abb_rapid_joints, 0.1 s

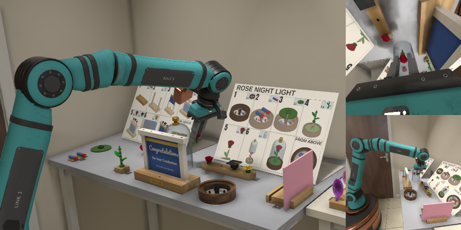R joints 10 18 85 24 84 -106, 819 -43 146, -2 42 -91, -100 -4 1, 21. Camera -245 -1061 595, 67 70 -25, 71 -70 -9
MoveAbsJ [10.2,18.0,84.8,24.5,83.7,-106.3], vmax, fine, tool0;
g_MoveTo 21.1;

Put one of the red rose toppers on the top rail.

MoveAbsJ [8.3,12.7,88.2,25.2,84.5,-103.4], vmax, fine, tool0;
g_MoveTo 17.0;
